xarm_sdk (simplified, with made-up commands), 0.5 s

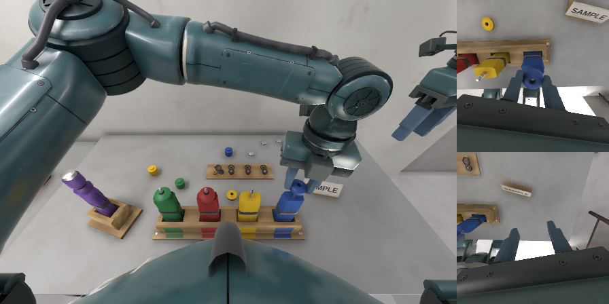R 380 -380 292, 0 0 -100, 25 -97 0, 50. L 309 -151 204, 0 0 -100, -26 -97 0, 34. Base. Head 0 45. Camera 111 0 502, 71 0 -71, 0 -100 0
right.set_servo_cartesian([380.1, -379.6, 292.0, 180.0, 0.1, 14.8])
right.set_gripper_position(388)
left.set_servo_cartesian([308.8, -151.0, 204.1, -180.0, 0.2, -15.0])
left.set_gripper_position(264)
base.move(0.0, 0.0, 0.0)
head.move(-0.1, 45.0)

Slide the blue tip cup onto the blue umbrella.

left.set_servo_cartesian([309.0, -150.9, 178.6, -180.0, 0.2, -15.0])
left.set_gripper_position(2)
base.move(0.1, 0.0, 0.0)
